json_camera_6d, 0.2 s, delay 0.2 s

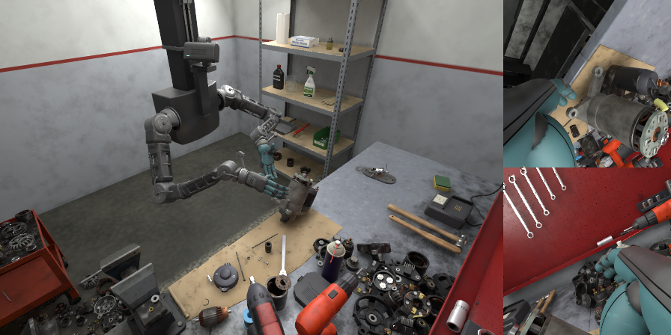R 114 66 1079, 88 17 44, 37 34 -87, 96, tips 15 -31 112, 21 124 112, 4 124 113, -13 125 110. L 111 -23 1239, 25 27 -93, -9 -95 -30, 96, tips 15 36 106, 21 -130 107, 4 -130 108, -13 -131 104. Base. Camera 1768, -2 -83 -56
{"right": {"position": [0.114, 0.066, 1.079], "rotation": [0.294, -0.927, -0.234, 0.368, 0.335, -0.867], "gripper": 0.096, "thumb": [0.015, -0.031, 0.112], "index": [0.021, 0.124, 0.112], "middle": [0.004, 0.124, 0.113], "ring": [-0.013, 0.125, 0.110]}, "left": {"position": [0.111, -0.023, 1.239], "rotation": [0.964, -0.156, 0.216, -0.088, -0.951, -0.296], "gripper": 0.096, "thumb": [0.015, 0.036, 0.106], "index": [0.021, -0.130, 0.107], "middle": [0.004, -0.130, 0.108], "ring": [-0.013, -0.131, 0.104]}, "base": [0.000, 0.000, 0.000]}

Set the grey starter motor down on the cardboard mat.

{"right": {"position": [0.110, 0.064, 1.076], "rotation": [0.294, -0.927, -0.235, 0.370, 0.337, -0.866], "gripper": 0.096, "thumb": [0.014, -0.030, 0.112], "index": [0.021, 0.123, 0.112], "middle": [0.004, 0.124, 0.114], "ring": [-0.013, 0.125, 0.110]}, "left": {"position": [0.111, -0.023, 1.239], "rotation": [0.964, -0.156, 0.217, -0.088, -0.951, -0.296], "gripper": 0.096, "thumb": [0.015, 0.036, 0.107], "index": [0.021, -0.130, 0.107], "middle": [0.004, -0.130, 0.109], "ring": [-0.013, -0.131, 0.104]}, "base": [0.000, 0.000, 0.000]}
